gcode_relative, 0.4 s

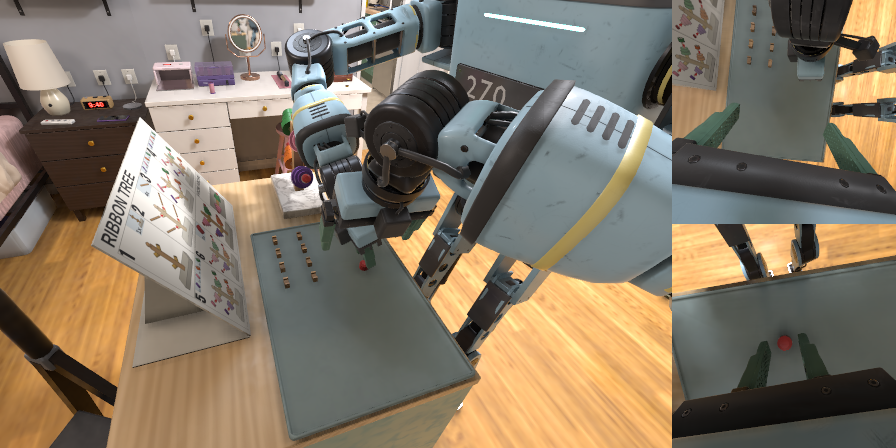R 330 -38 47, -30 3 -95, 8 100 0, 37. L 425 86 233, -9 -36 -93, -97 25 0, 110. Base. Camera 637 368 530, -39 -68 -62, -88 47 4

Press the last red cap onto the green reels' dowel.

T1 G91 G1 X-0.8 Y0.4 Z-20.6
